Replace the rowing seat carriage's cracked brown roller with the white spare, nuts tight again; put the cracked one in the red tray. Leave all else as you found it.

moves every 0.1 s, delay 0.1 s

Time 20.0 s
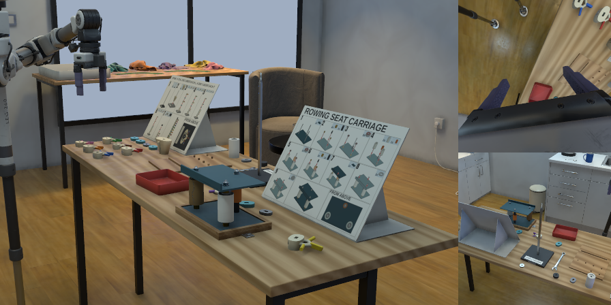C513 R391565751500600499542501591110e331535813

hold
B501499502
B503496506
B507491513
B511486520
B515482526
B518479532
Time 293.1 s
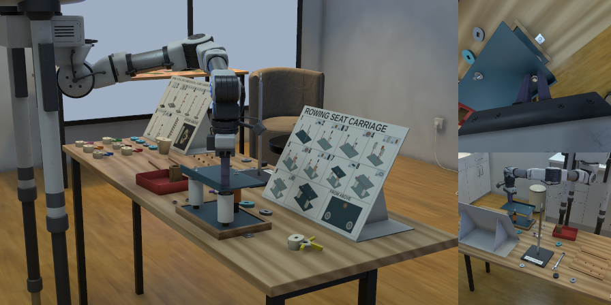C513 R501603614500600500490500401012e481529700

R500500499500555501500
R500500499499555501500
R500500499499555501500
R500500499499555501500
R500500499499555501500
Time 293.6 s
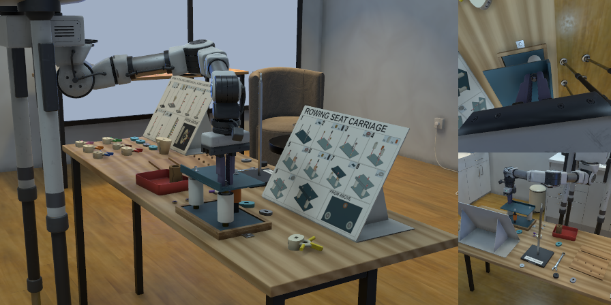C513 R501603614500600500411500455012e481533701

R500500499499555501500
R500500499499555501500
R500500499499555501500
R500500499499555501500
R500500499500555501500
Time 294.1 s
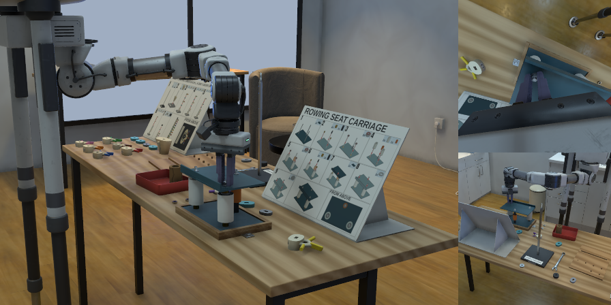C513 R501603614500600500414500550012e482536701

R500500499500552500500
R500500499500537500500
R499500499500521501500
R499500499500512501500
R499500499500510500500
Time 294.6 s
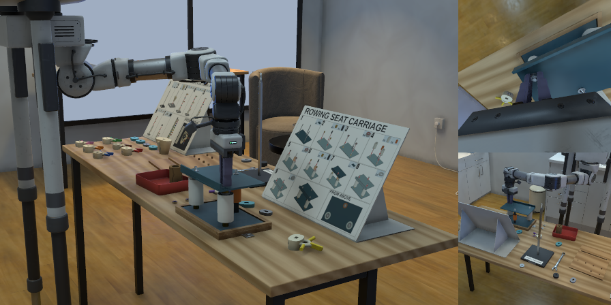C513 R501603614500600500471500596012e482538701

R499500499500510500500
R499500499500511500500
R499500499500513501500
R499500499500515501500
R499500499500516500500
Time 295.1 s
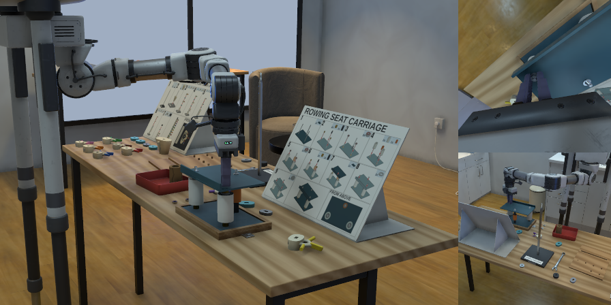C513 R501603614500600500491500600012e482538701

R499500499500517500500
R499500499500517501500
R499500499500517501500
R499500499500517500500
R499500499500516500500
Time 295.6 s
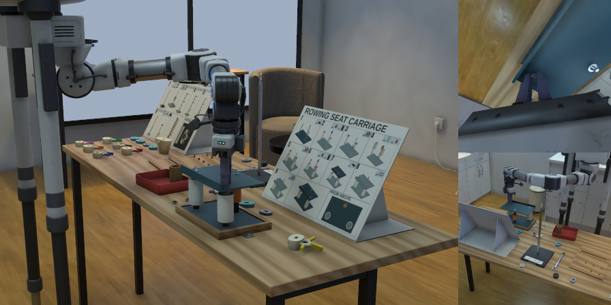C513 R501603614500600500521500598012e482539701

R499500500500512501500
R499500500500508501500
R499500500500506500500
R499500499500505500500
R499500499500505500500
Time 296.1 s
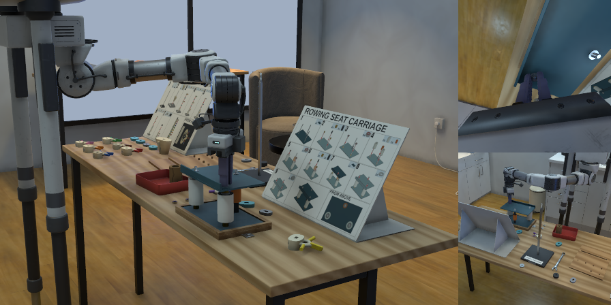C513 R501603614500600500541500591012e482539702

R499500499500506500500
R500500500500510501500e500505502
R500500500500514501500
R500500500500516500500
R499500499500517500500
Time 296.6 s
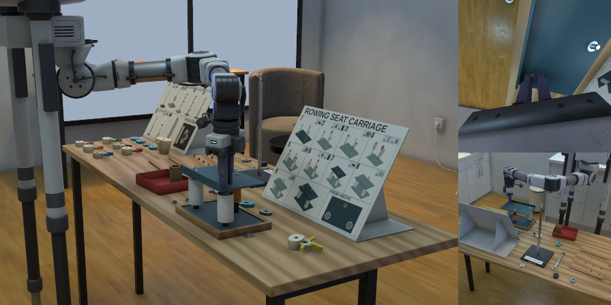C513 R501603614500600500555500584012e482540702

R499500500500517500500
R500500500500517500500
R500500500500517500500
R500500500500517501500
R500500500500516501500
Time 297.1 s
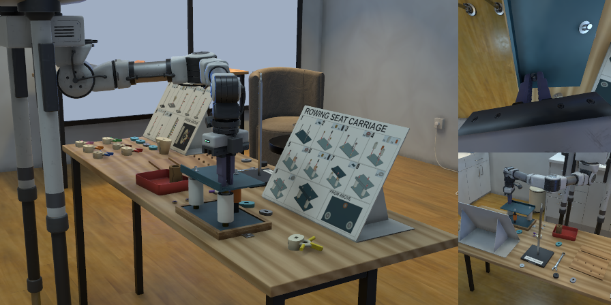C513 R501603614500600500580500560012e482541702

R500500500500516500500
R500500500500517500500
R500500500500516500500
R500500500500510500500
hold
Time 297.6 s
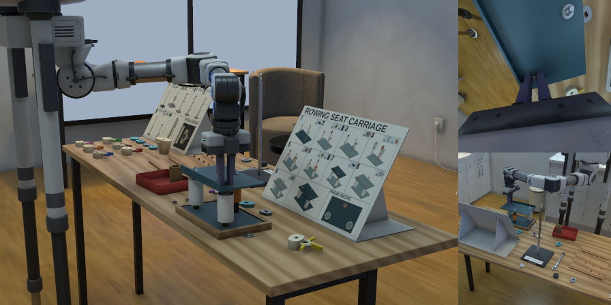C513 R501603614500600500593500537012e482541702

hold
R500500500500500500510
R500500500500500500508
hold
hold
hold
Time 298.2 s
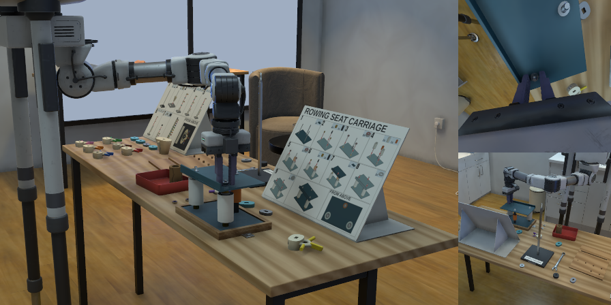C513 R501603614500600500594500534022e482541702

hold
hold
hold
R500500500500475500500
R500500500500450500500
R500500500500439499500
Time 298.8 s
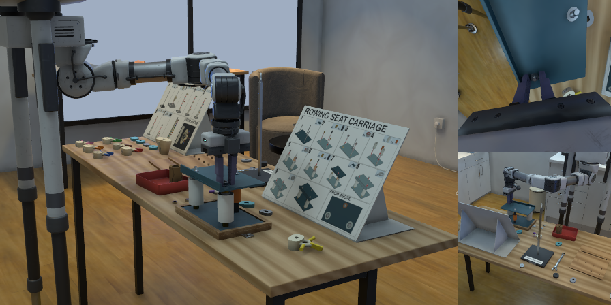C513 R501603614500600500583500555020e482541702

R500500500500438499500
R500499500500438500500
R500500500500438500500
R500500500501438500500
R499500500501438500500
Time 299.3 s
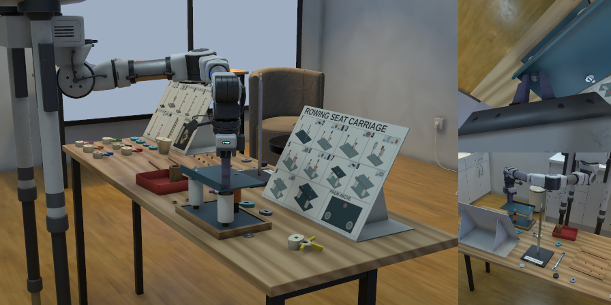C513 R501603614500600500487500599020e482539702

R500500500500438499500
R500500500500438499500
R500500500500438499500
R500500500500438500500e500498499
R500500500500438500500
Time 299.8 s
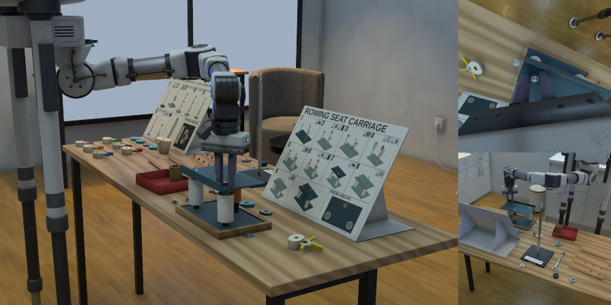C513 R501603614500600500405500531020e482536701

R500500500500443499489
R500500500501464499500
R500500500500486500500
hold
hold
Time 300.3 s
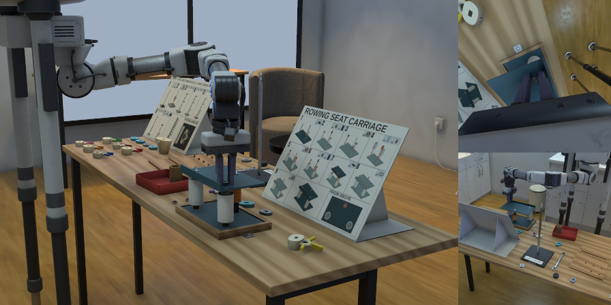C513 R501603614500600500406500465013e481534701

hold
hold
R500500500500500500496
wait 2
R500500500500513500490
R500500500500524500500
R500500500500525500500
R500500500500520501500
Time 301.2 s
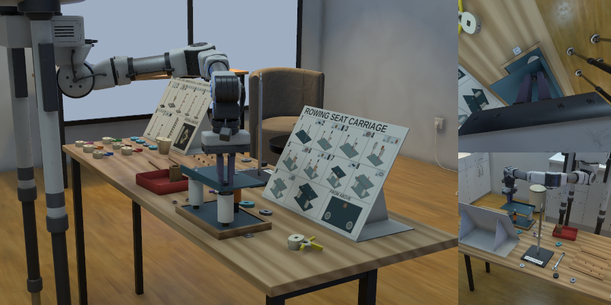C513 R501603614500600500402500482012e481535701

R500500500500517501500
R500500500500516500500
R500500500500517500500
R500500500500517500500
R500500500500516500500
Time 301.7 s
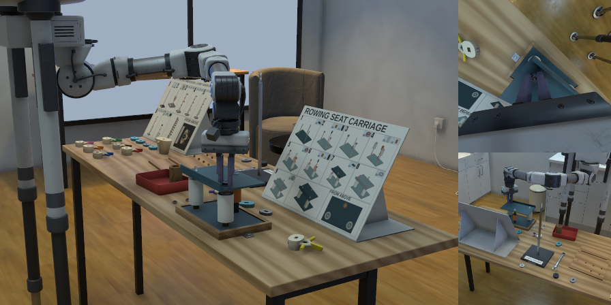C513 R501603614500600500401500516012e482536701

R500500500500516500500
R500500500500517500500
R500500500500517500500
R500500500500517500500
R500500500500516501500
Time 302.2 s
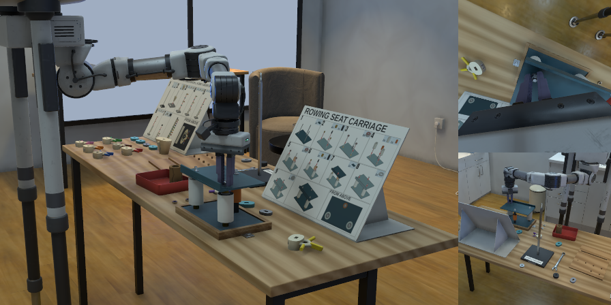C513 R501603614500600500410500545012e482536701

R500500500500516501500
R500500500500517500500
R500500500500517500500
R500500500500517500500
R500500500500516500500
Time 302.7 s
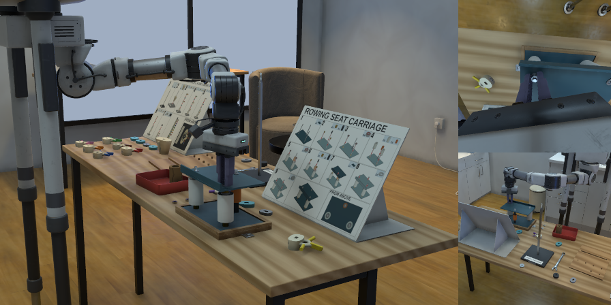C513 R501603614500600500428500569012e482537701

R501500500500516500500
R501500500500517500500
R501500500500517500500
R501500500500516500500
R501500500500516500500
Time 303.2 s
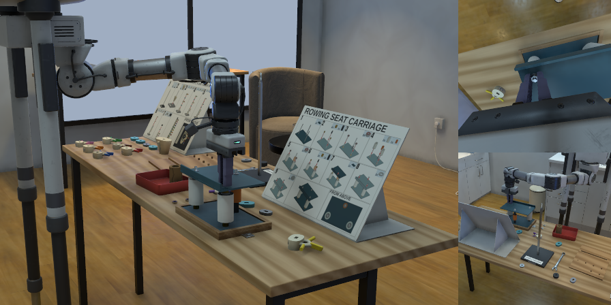C513 R501603614500600500452500588012e482538701

R501500500500517500500
R501500500500517500500
R501500500500517500500
R501500500500516500500
R501500499500516500500
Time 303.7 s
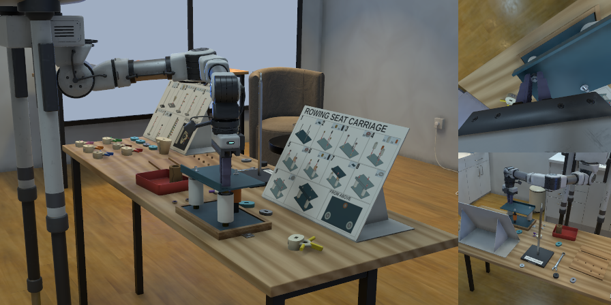C513 R501603614500600500481500598012e482538702

R501500499500517500500
R501500499500517500500
R501500499500516500500
R501500499500512500500
R501500499500508500500
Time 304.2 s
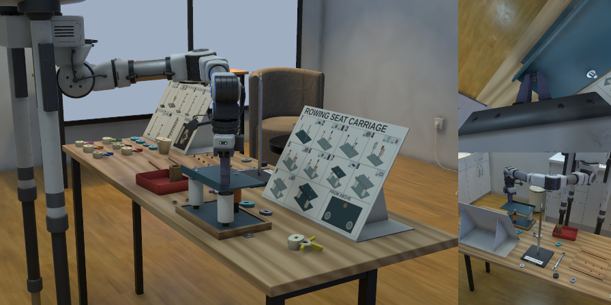C513 R501603614500600500511500599012e482539702

R501500499500506500500
R500500499500505500500
R500500499500505500500
R500500499500506500500
R500500499500510500500
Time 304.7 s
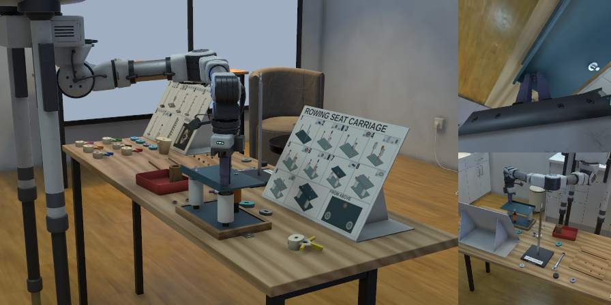C513 R501603614500600500523500597012e482539701

R500500499499514500500
R500500499499516500500
R500500499500517500500
R500500499500517500500
R500500499500516500500
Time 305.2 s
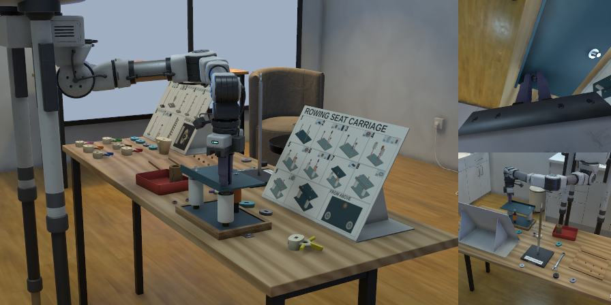C513 R501603614500600500546500589012e482540702

R500500499500512500500
R500500499500508500500
R500500499500506500500
R500500499500505500500
R500500499499505500500
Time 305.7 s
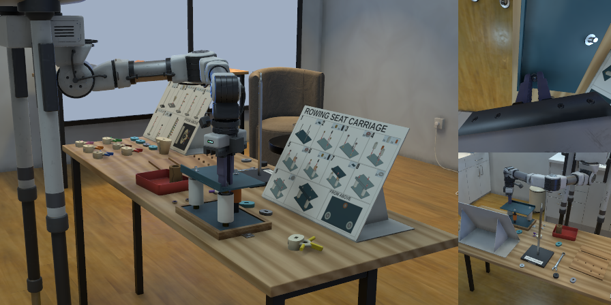C513 R501603614500600501564500577012e482540701

R500500499499506500500
R500500499500510500500
R500500499500514500500
R500500499500516500500
R500500499500517500500
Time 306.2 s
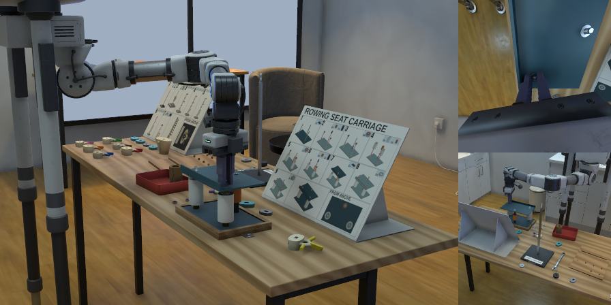C513 R501603614500600500575500567012e482540702

R500500499500517500500
R500500499499516500500
R500500499499510500500
hold
hold
